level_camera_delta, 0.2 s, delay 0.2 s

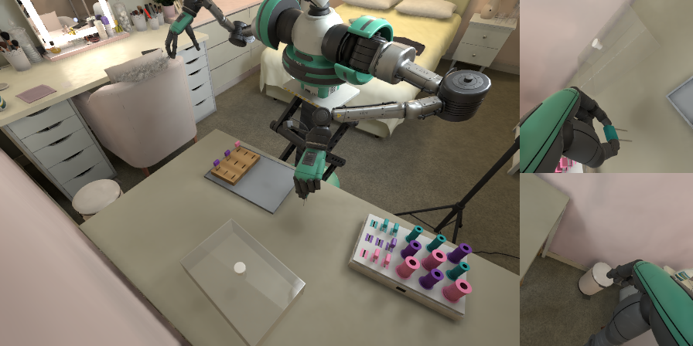R -316 413 1091, 0 100 0, -78 0 -63, 96, tips 15 -12 123, 21 106 124, 4 106 125, -13 107 122, -28 104 102. L 129 593 479, 17 98 -13, 54 2 84, 11, tips 15 -28 124, 16 -63 125, 7 -45 63, -10 -42 56, -22 -42 51. Base. Camera 719, -1 73 69, 100 2 0

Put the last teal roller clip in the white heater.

R500500500500500500500 L593496464500499502489t501486496i502513496m500500500r500501501l500500500
